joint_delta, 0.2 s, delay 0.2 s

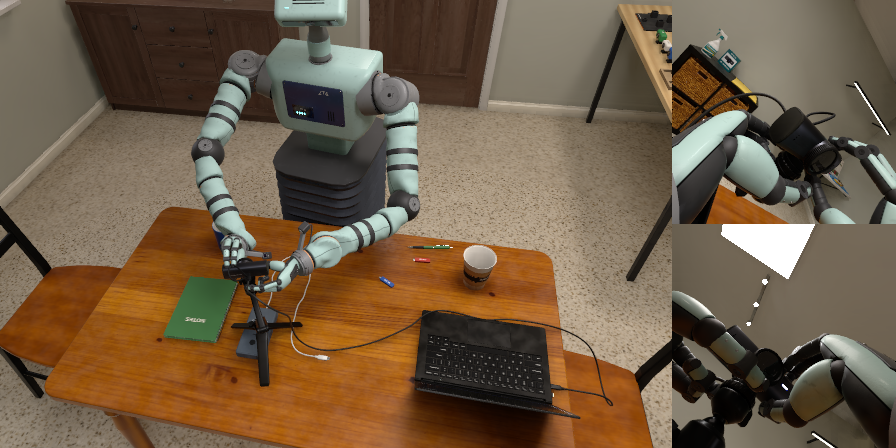R joints 77 16 -87 49 83 76 -46, 688 54 319, 90 44 1, -2 1 100, 28, tips 13 16 104, 17 57 105, 3 57 105. L joints 42 25 -25 79 19 -9 115, 675 85 288, 43 -90 10, -90 -43 -1, 28, tips 13 -11 104, 13 -68 106, 5 -37 62. Torso joints 265. Base. Camera 1270 565 1151, -66 -29 -69, -37 93 -4

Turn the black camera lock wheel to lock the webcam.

R500500500501502499500485t503533488i499480493m500489496 L429241721549278394427499t500500500i500499500m500500500 B500500500
